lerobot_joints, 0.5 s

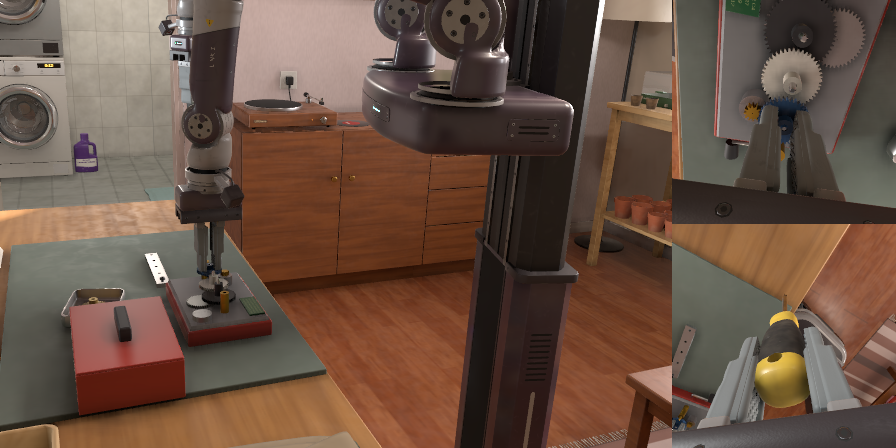R joints 18 25 26 87 0 41 -164, 462 -321 1124, 1 0 -100, -57 -82 -1, 32. L joints -15 60 11 103 0 6 -59, 414 92 922, 1 0 -100, 96 27 1, 12. Torso joints 887. Base. Camera 352 1134 1331, -13 -94 -31, -99 12 4
{"right_j1.pos": 18.3, "right_j2.pos": 24.9, "right_j3.pos": 26.2, "right_j4.pos": 87.2, "right_j5.pos": 0.4, "right_j6.pos": 41.1, "right_j7.pos": -163.7, "right_grip.pos": 34, "left_j1.pos": -15.2, "left_j2.pos": 59.8, "left_j3.pos": 10.6, "left_j4.pos": 103.3, "left_j5.pos": 0.0, "left_j6.pos": 5.8, "left_j7.pos": -58.9, "left_grip.pos": 13, "t1.pos": 887.2, "forward.pos": 0.0, "left.pos": 0.0, "turn_left.pos": 0.0}

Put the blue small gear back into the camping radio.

{"right_j1.pos": 18.3, "right_j2.pos": 24.8, "right_j3.pos": 26.2, "right_j4.pos": 87.2, "right_j5.pos": 0.4, "right_j6.pos": 41.2, "right_j7.pos": -163.7, "right_grip.pos": 0, "left_j1.pos": -15.2, "left_j2.pos": 60.7, "left_j3.pos": 10.7, "left_j4.pos": 102.5, "left_j5.pos": -0.2, "left_j6.pos": 5.4, "left_j7.pos": -58.8, "left_grip.pos": 9, "t1.pos": 887.2, "forward.pos": 0.0, "left.pos": 0.0, "turn_left.pos": 0.0}
